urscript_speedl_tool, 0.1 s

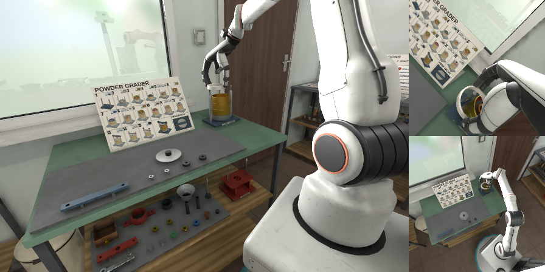R 51 155 932, 0 100 -1, -73 1 68, 85, tips 22 13 177, 34 119 178, 9 120 178, -14 61 79, -31 59 72. Base. Camera 392, -2 43 90, 100 6 0

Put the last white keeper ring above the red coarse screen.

speedl(in_tool([-0.173, 0.054, 0.065, 0.02, 0.01, 0.11]), a=5)
rq_move(124)
set_thumb([0.000, 0.000, 0.000])
set_index([0.000, 0.000, 0.000])
set_middle([0.000, 0.000, 0.000])
set_ring([0.000, 0.000, 0.000])
set_little([0.000, 0.000, 0.000])
set_base([0.000, 0.000, 0.00])
